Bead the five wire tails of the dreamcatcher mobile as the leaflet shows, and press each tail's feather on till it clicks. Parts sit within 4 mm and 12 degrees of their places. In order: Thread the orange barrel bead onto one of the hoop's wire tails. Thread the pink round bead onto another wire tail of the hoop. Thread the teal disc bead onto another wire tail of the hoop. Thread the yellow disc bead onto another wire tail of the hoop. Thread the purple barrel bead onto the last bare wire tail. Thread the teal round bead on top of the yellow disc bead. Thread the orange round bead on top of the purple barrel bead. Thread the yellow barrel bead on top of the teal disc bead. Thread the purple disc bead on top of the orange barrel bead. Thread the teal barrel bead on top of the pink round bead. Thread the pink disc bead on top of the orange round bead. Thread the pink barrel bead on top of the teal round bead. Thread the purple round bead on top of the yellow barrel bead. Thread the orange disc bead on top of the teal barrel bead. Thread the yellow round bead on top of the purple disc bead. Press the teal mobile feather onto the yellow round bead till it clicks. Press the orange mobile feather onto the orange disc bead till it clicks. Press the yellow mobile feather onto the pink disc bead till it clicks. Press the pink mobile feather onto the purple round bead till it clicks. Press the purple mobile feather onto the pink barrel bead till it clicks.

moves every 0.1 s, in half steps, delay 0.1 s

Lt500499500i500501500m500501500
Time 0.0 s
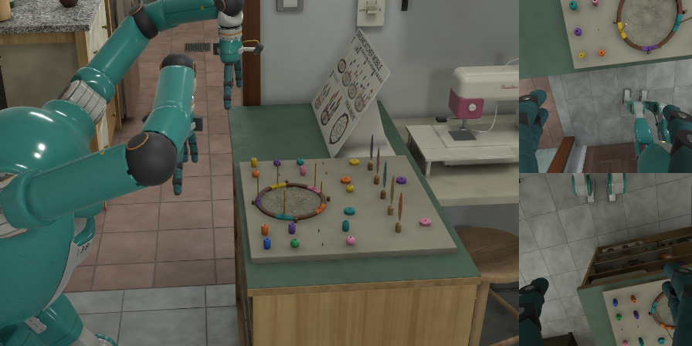C528 R459692616500600500510500599126t500425646i512574647m488574647e453648544 L481682704499600500490500400126t500575645i512426647m488426647e423647743

R497500493 L501502496t500491500i500509500m500509500
R492500484 L503506492500498500500t500488500i500512500m500512500
R488500479 L504508488t500489500i500511500m500511500
R486500478 L502510487500498500500t500492500i500511500m500511500
R486500472 L502510487500496500500t500493500i500511500m500511500e510504497
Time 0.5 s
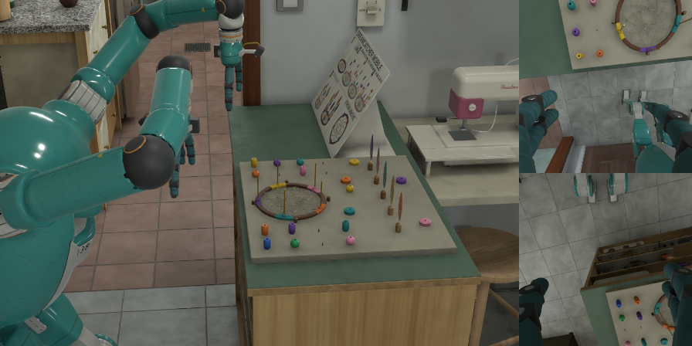C528 R457693613500600500510500599126t500425646i512574647m488574647e452648541 L482683702499600500491500400107t500563646i512439647m488439647e423647742

R481500464 L504508488t500494500i500511500m500511500e508506499
R478500459 L505510486500496500500t500494500i500511500m500511500
R476500458 L506512482500496500500t500494500i500511500m500511500
R477500456 L506516477500496500500t500493500i500511500m500511500
R476500455 L508516476500496500500t500492500i500511500m500511500
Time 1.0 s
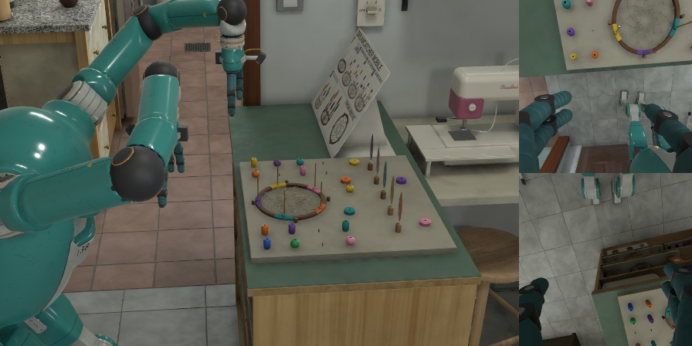C528 R451693603500600500510500599126t500425646i512574647m488574647e449648531 L483686698499600500495500400080t500553646i512455647m488455647e426647741

R476500455 L508516476500494500500t500491500i500512500m500512500
R476500455 L506518475498494499500t500491500i500512500m500512500
R476500455e470496456 L505518476500494500500t500491500i500512500m500512500
R477500454 L508516476500494500500t500490500i500506500m500506500
R477500454 L508516476t500489500i500505500m500505500
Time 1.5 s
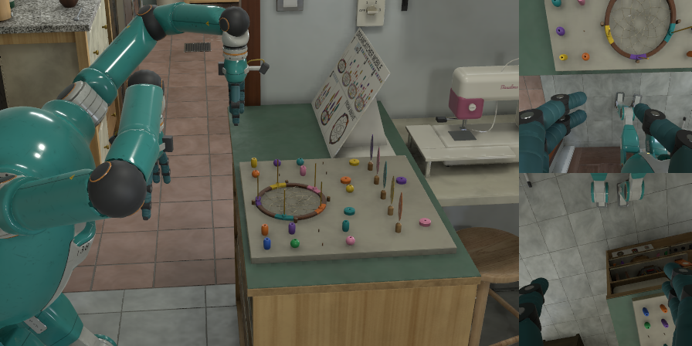C528 R445693591500600500510500599126t500425646i512574647m488574647e442649519 L485690692499600501500501400051t500540646i512472647m488472647e429646739

R476500455 L507518473498496499500t500488500
R476498455 L507518473500494500500t500496499i500505499m500505499
R476500455 L507518473500494500500t500487496i500511497m500511497
R474500454 L507518473500494500500t500495499i500503499m500503499
R474500454 L508518476500494500500t500498501i500497501m500497501
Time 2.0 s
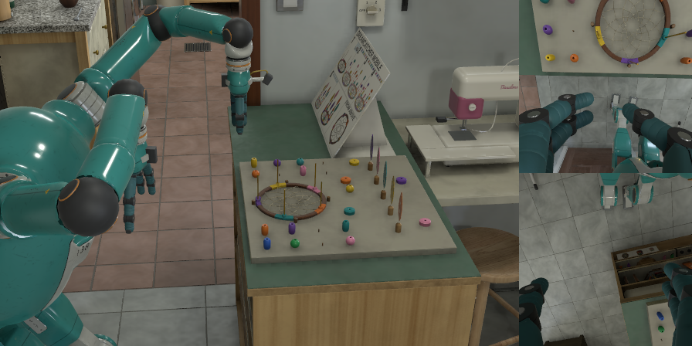C528 R438693578500600500510500599126t500425646i512574647m488574647e433650507 L487695685500600501505501400027t500525644i512481645m488481645e433645736

R476500455 L508518476500494500500
R476500455 L507518473498494499500t500502501
R477500456 L507518473498494499500i500498500m500498500e513494485
R477500456 L507520473500494500500e515492483
R478500459 L507518473500494500500e516494482
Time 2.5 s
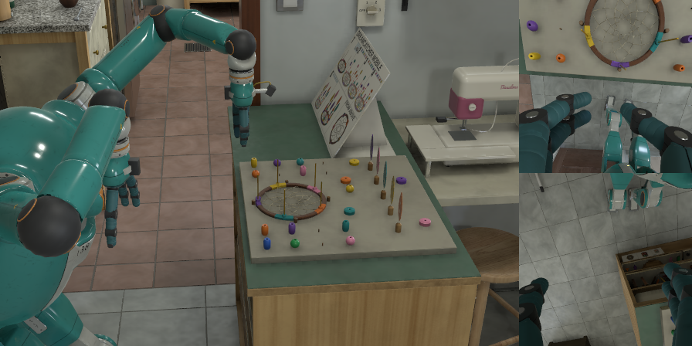C528 R432693566500600500510500600126t500425646i512574647m488574647e420652496 L489700678500600500511500401033t500526646i512476647m488476647e438645732

R479500460 L509518474
R482500467 L512528459499492502500
R487498473 L520546435499486502500
R489500477 L523558418500482500500
R488502479 L524560416500482500500
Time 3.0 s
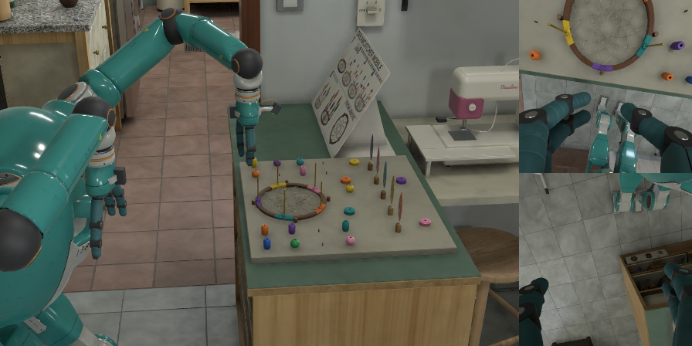C528 R427692557500600500510500599126t500425646i512574647m488574647e407654489 L493709665499600500519501402033t500526646i512476647m488476647e445644724

R491500486 L524560416498482499500e552508429
L522560415498480499500e547508425
L523558418498482499500
L522554422498484499500
L518546434498486499500
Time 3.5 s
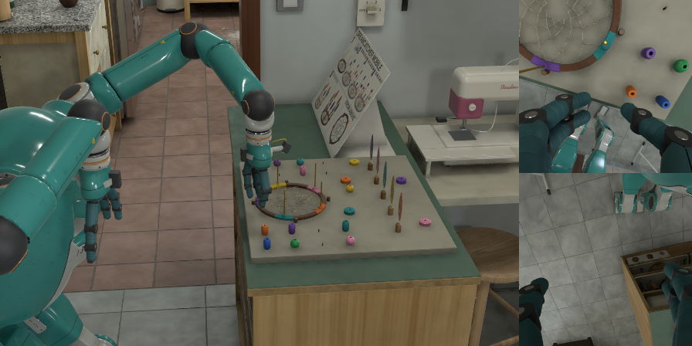C528 R425692555500600500510500600126t500425646i512574647m488574647e402654487 L500725643499600500536501407033t500526646i512476647m488476647e459647705

R500500500 L514534451500488500500
L508518471
L503508490498498499500
R500500500
L499500502
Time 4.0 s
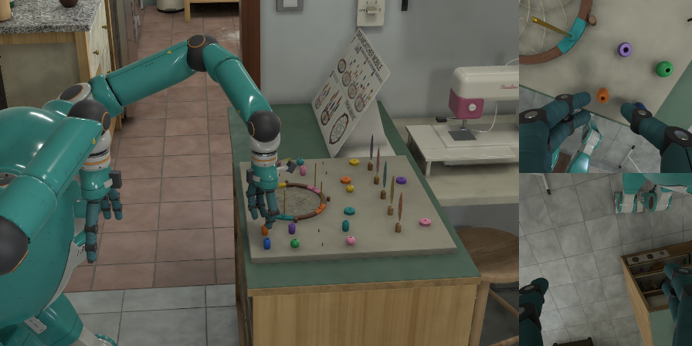C528 R425692555500600500510500600126t500425646i512574647m488574647e402654487 L503731634500600500542500409033t500526646i512476647m488476647e465651694

Lt500499500i500501500m500501500
L502512501t500494500i500505500m500505500
L506532502
L508540503t500494500i500505500m500505500
L503532502t500494500i500505500m500505500
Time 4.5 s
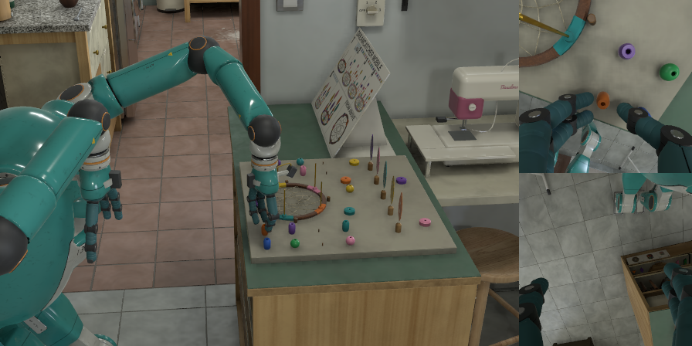C528 R425692555500600500510500599126t500425646i512574647m488574647e402654487 L503736634500600500542500409024t500521646i512480647m488479647e465653694

L500518500t500494500i500505500m500505500
Lt500494500i500505500m500505500
L500502500t500494500i500505500m500505500
Lt500494500i500505500m500505500
Lt500494500i500505500m500505500
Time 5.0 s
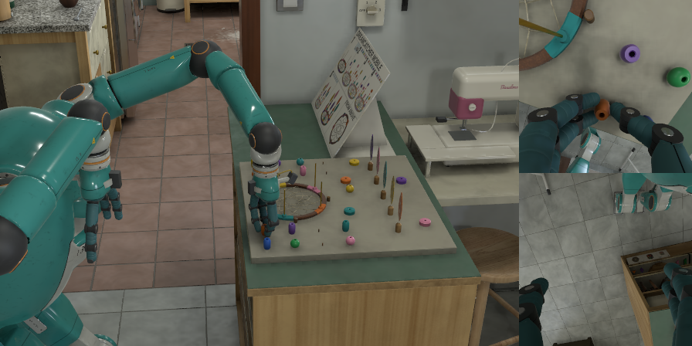C528 R425692555500600500510500599126t500425646i512574647m488574647e402654487 L504739634500600500542500409009t500512646i512486647m488486647e466655693

Lt500498499i500501499m500501499
L500498500t500495497i500503498m500503498
L500492500t500492495i500506497m500505497
L500482500t500491496m500507498
L500472500i500507498m500507498
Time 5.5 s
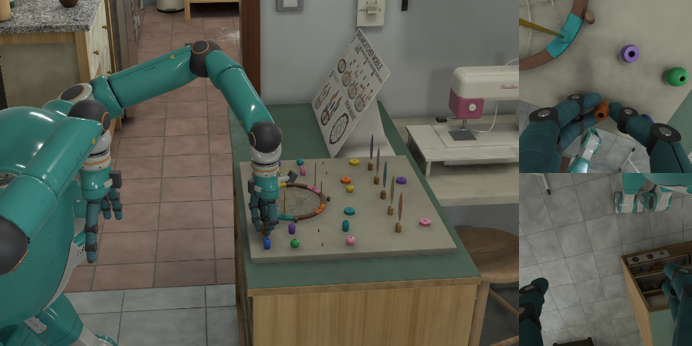C528 R425692555500600500510500599126t500425646i512574647m488574647e402654487 L504738634500600500542500409006t500510645i512487646m488487646e466655694

L504462505
L509450511e488474506
L518440526
L529434541
L538436553
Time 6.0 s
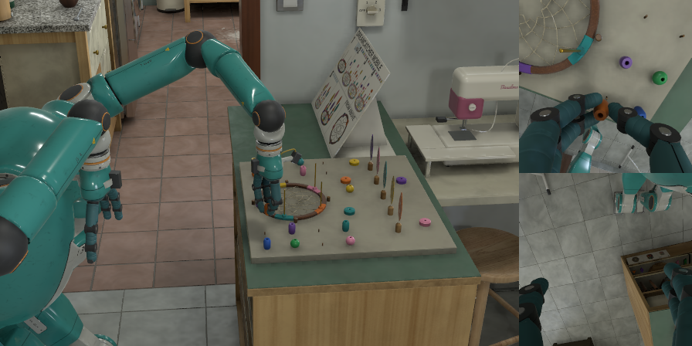C528 R425692555500600500510500599126t500425646i512574647m488574647e402654487 L506725638500600500542500409005t500510645i512488646m488487647e463650696

L543444556
L540462551
L529482538
L515496523
L506500509
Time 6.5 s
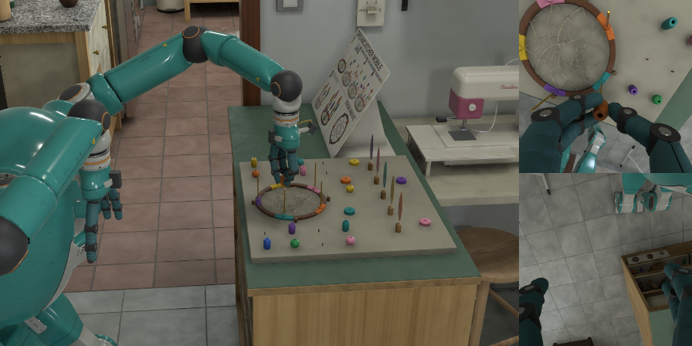C528 R425692555500600500510500599126t500425646i512574647m488574647e402654487 L516714651500600499542500409004t500510645i512489646m488487647e461648701

hold
hold
L500502500503500500500t500493497i500503499m500508497
L500510497506500505500
L501520496509500509500
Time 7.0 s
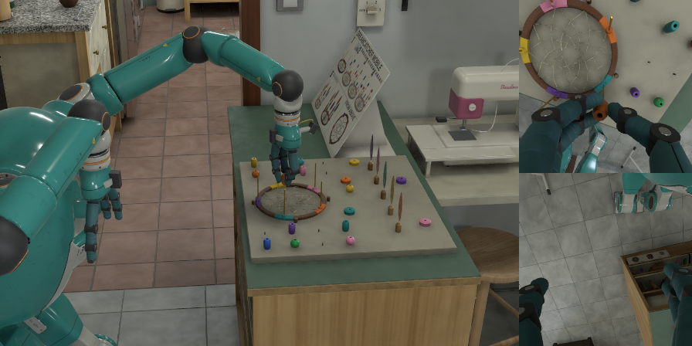C528 R425692555500600500510500599126t500425646i512574647m488574647e402654487 L516715652500600501542501409004t500510645i512490646m488487647e461649701

L501522496507500507500
L500518497503500502500t500495498i500502499m500507497
L499520502t500496498i500501499m500506497
L499528502
L500540500m500506498
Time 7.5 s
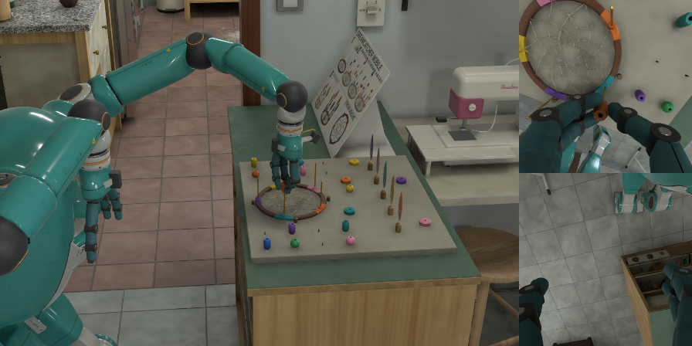C528 R425692555500600500510500600126t500425646i512574647m488574647e402654487 L516720651496600505542506410005t500510645i512489646m488488646e464651697

L501550498m500505498e507516497
L500554500e507516497
L500550500
L500538500
L500526500
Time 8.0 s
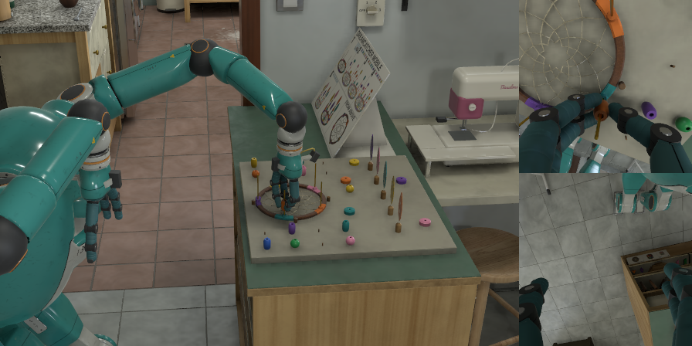C528 R425692555500600500510500599126t500425646i512574647m488574647e402654487 L516734651495600505542507410006t500510645i512488646m488488646e465656697

L500510500t500494498i500504499m500506498
hold
hold
hold
Lt500497499i500502499m500503499
L500494500t500500499i500500499m500501500
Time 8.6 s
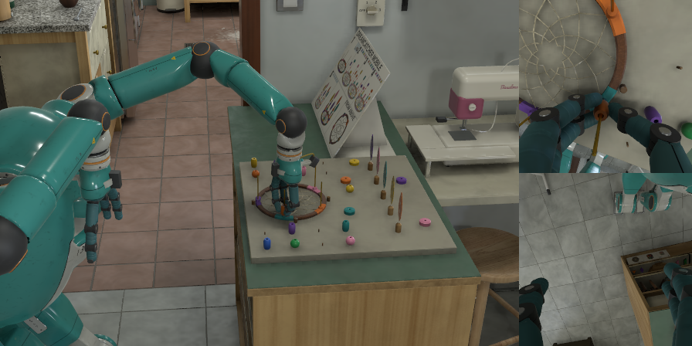C528 R425692555500600500510500599126t500425646i512574647m488574647e402654487 L516736651496600505542506409005t500510645i512488646m488488646e466657697

L500480500t500502500i500498500m500498500
L500464500t500503500i500497500m500497500
L500450500t500503500i500496500m500496500
L500440500t500509500i500492500m500492500
L500424500t500514500i500487500m500487500
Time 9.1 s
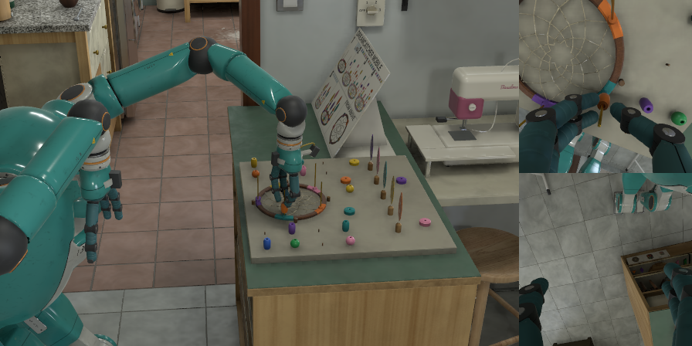C528 R425692555500600500510500599126t500425646i512574647m488574647e402654487 L516727651496600505542506409013t500514645i512484646m488484646e465654698

L501412498i500490500m500490500
L501406491500498500500t500508500e486458482
L500414476500494500500
L502446447498490499500
L503486421498486499500
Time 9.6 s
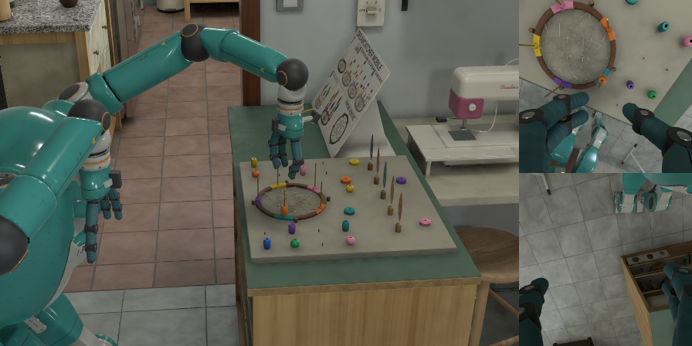C528 R425692555500600500510500599126t500425646i512574647m488574647e402654487 L516704647496600504545505411038t500528646i512473646m488473646e462645695

L505526412498482499500
L504550416498482496500
L504566429496482495500
L503574438495482496500
L502578447497484498500
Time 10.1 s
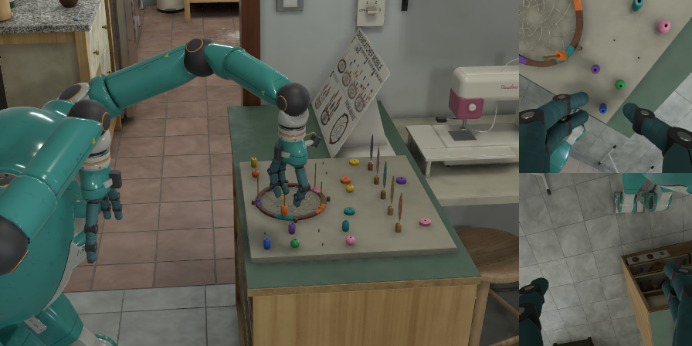C528 R425692555500600500510500599126t500425646i512574647m488574647e402654487 L517715626499600502559502419038t500529646i512473646m488473646e466649679

L502576457497486498500
L502560474498492499500
L501544488
L500524497
hold
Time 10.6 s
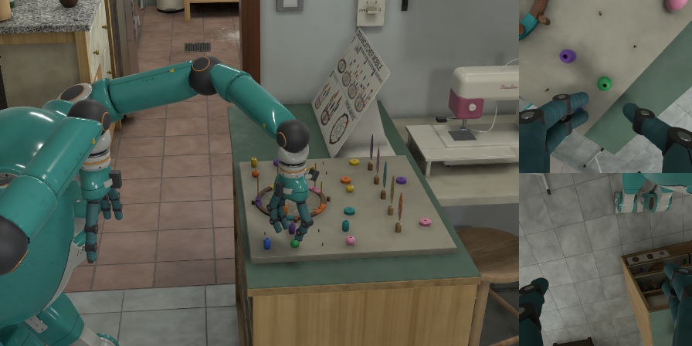C528 R425692555500600500510500600126t500425646i512574647m488574647e402654487 L518731618499600500565501424038t500529646i512473646m488473646e469658672

L500500500
hold
B501500500
B508502500
B522505500
B537509500
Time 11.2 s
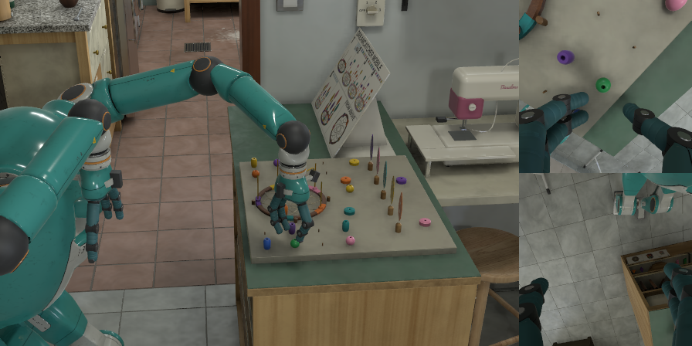C528 R426692555500600500510500599126t500425646i512574647m488574647e403654487 L519730618500600500565500424038t500529646i512473646m488473646e470659672

B549512500
B554513500
B553512500
B546511500
B535508500
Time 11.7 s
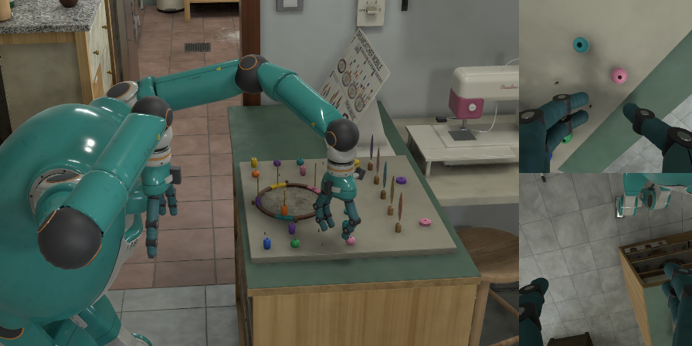C528 R455693559500600500510500600126t500425646i512574647m488574647e428654491 L547731622499600500565500424038t500529646i512473646m488473646e495658676

B520505500
hold
hold
hold
hold
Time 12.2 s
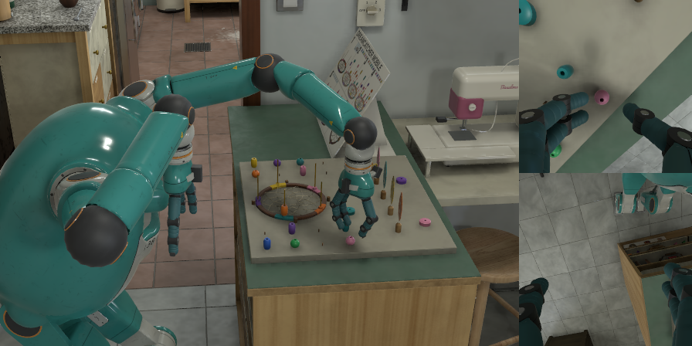C528 R461692560500600500510500599126t500425646i512574647m488574647e438654492 L554731623500600500565500424038t500529646i512473646m488473646e506659677

hold
hold
hold
hold
hold
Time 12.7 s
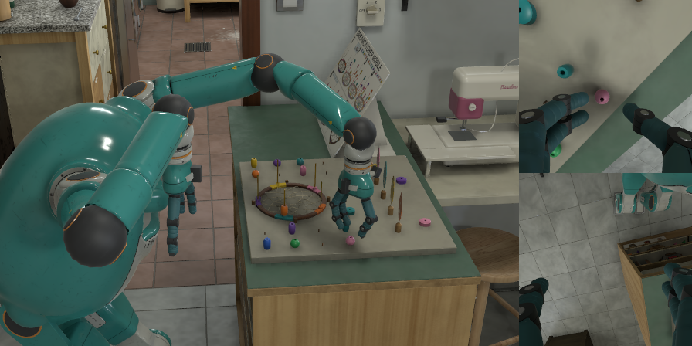C528 R462692560500600500510500599126t500425646i512574647m488574647e438654492 L554731623500600500565500424038t500529646i512473646m488473646e505658677

L499522502t500496500i500503500m500503500
L498542503t500495500i500504500m500505500
L498542503t500495500
L500528500t500495500i500504500m500505500
L500516500t500495500i500504500m500505500
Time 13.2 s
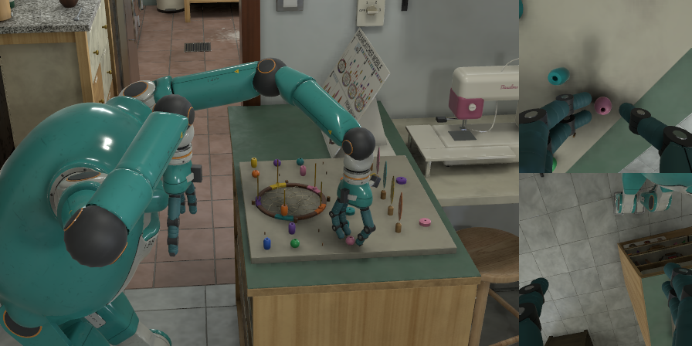C528 R462692560500600500510500599126t500425646i512574647m488574647e438654492 L554738624500600500565500424030t500524646i512477646m488477646e506661678

L500508500t500495500i500504500m500505500
Lt500495500i500504500m500505500
Lt500495500i500504500m500505500
Lt500495500i500504500m500505500
Lt500495500i500504500m500505500
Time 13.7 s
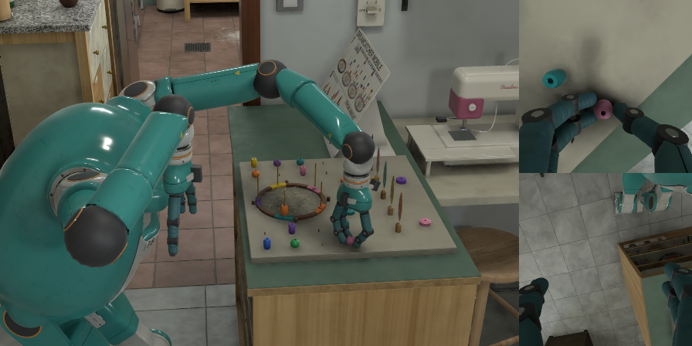C528 R462692560500600500510500599126t500425646i512574647m488574647e438654492 L554740624500600500565500424016t500516646i512482646m488484647e507663678

L500494500t500499500i500504500m500501500
L500488500t500498499i500500501m500501499
L500478500t500495498i500502499m500504498
L499470502t500491497i500504498m500506498
L494462518t500490496i500506497m500507497
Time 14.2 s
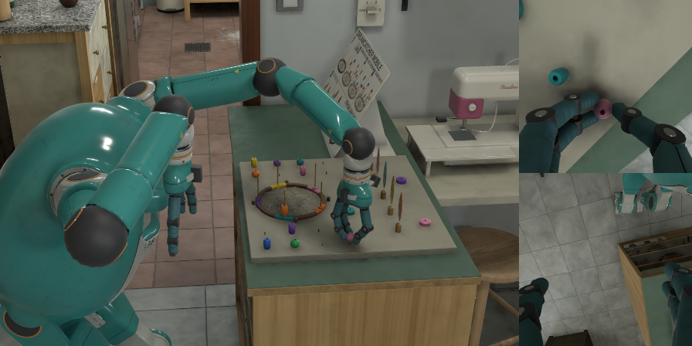C528 R462692560500600500510500599126t500425646i512574647m488574647e438654492 L554736624500600500565500424012t500514646i512484647m488485646e506661678

L485456538m500508498
L477450562i500506498
L470450579
L465452589m500508497e470456589
L465454593e463458589
